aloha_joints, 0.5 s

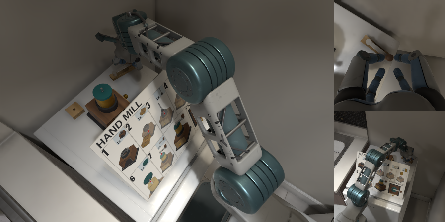R joints 11 5 41 73 14 40 81, 766 -247 92, 35 -28 -89, -33 -93 16, 41, tips 0 -30 158, 30 0 158, 0 30 157, -30 0 157. Torso joints 577. Base. Camera 335 161 696, 25 -42 -87, -82 -57 5
[0.185, 0.084, 0.722, 1.278, 0.237, 0.696, 1.416, 0.26, 0.000, -0.030, 0.158, 0.030, 0.000, 0.158, 0.000, 0.030, 0.157, -0.030, 0.000, 0.157, 0.577, 0.000, 0.000, 0.000]

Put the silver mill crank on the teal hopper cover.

[0.196, 0.083, 0.815, 1.221, 0.222, 0.651, 1.415, 0.26, 0.000, -0.030, 0.158, 0.030, 0.000, 0.158, 0.000, 0.030, 0.158, -0.030, 0.000, 0.157, 0.577, 0.000, 0.000, 0.000]
